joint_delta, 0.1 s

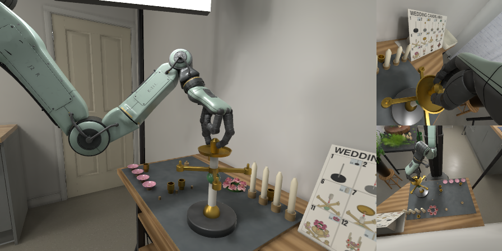R joints 12 25 111 -34 -111 41, 599 -208 1130, 0 0 -100, 31 -95 0, 23, tips 20 36 149, 31 78 150, 8 78 150, -13 50 69. Torso joints 783. Base. Camera 211 -643 1277, 55 82 -18, 83 -55 3

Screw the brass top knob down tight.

R513488521539523439501t499499500i500501500m500501500r500500502 B500500500
